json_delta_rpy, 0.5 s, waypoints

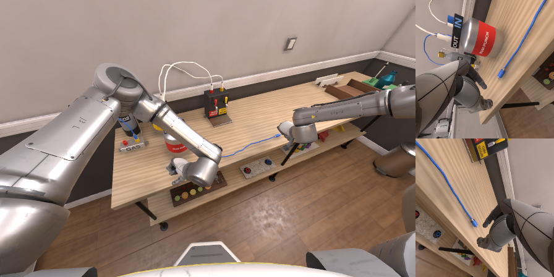R 658 -480 91, 23 -52 -82, 94 33 6, 16, tips 15 28 134, 16 74 135, 7 47 80, -11 43 71. L 436 132 90, -14 55 -82, -94 -32 -5, 17, tips 15 -27 134, 16 -74 135, 7 -47 80, -11 -43 71. Base. Camera 136 -6 664, 68 -4 -73, -5 -100 0

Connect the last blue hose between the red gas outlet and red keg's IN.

{"right": {"position": {"x": 75.8, "y": -5.1, "z": -43.7}, "thumb": {"thumb_x": -0.1, "thumb_y": 0.2, "thumb_z": 0.2}, "index": {"index_x": -0.1, "index_y": -0.5, "index_z": -0.1}, "middle": {"middle_x": -0.1, "middle_y": 0.1, "middle_z": -0.6}, "ring": {"ring_x": 0.0, "ring_y": 0.0, "ring_z": 0.1}}, "left": {"position": {"x": 76.0, "y": -0.9, "z": -42.5}, "grip": 0.15, "thumb": {"thumb_x": 0.4, "thumb_y": 0.0, "thumb_z": 0.0}, "index": {"index_x": -0.1, "index_y": 1.0, "index_z": -0.1}, "middle": {"middle_x": -0.1, "middle_y": -0.1, "middle_z": 0.2}, "ring": {"ring_x": 0.0, "ring_y": 0.0, "ring_z": 0.1}}, "base": {"forward": 0.1, "left": 0.2, "turn_left": 0.0}}
